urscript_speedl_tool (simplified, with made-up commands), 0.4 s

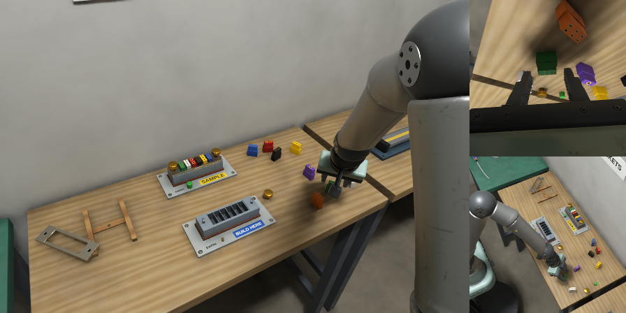R 297 576 608, 16 89 43, -94 0 34, 48. Camera 632, 2 64 77, 100 -3 0

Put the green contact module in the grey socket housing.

speedl(in_tool([0.011, 0.003, 0.033, 0.01, 0.02, 0.00]), a=5)
rq_move(170)
